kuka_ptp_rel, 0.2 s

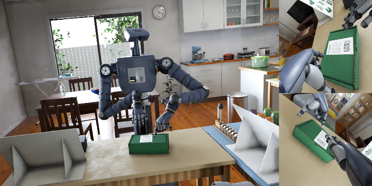R joints 8 12 -71 131 -28 -103 59, 307 14 112, 10 2 -99, 99 5 10, 29, tips 56 104 74, 27 144 97, 4 151 105, -18 144 99, -39 123 85. L joints 31 47 -47 111 61 -60 -11, 474 149 106, 0 0 -100, -55 83 0, 81, tips 17 21 119, 15 -107 123, 6 -43 74, -10 -40 66, -21 -39 60. Torso joints 752. Base. Camera 1801 110 659, -98 -6 -21, -4 100 -9

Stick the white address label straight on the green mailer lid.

R: PTP_REL {A1 0.03, A2 -0.05, A3 0.17, A4 -0.10, A5 0.14, A6 0.02, A7 -0.11}
R: GRIP(28.8)
R: SET_ring({ring_x 0.5, ring_y -1.2, ring_z 1.3})
L: PTP_REL {A1 0.33, A2 1.44, A3 0.92, A4 0.87, A5 1.77, A6 -0.59, A7 -0.34}
L: GRIP(72.0)
L: SET_thumb({thumb_x -0.7, thumb_y -5.0, thumb_z 2.1})
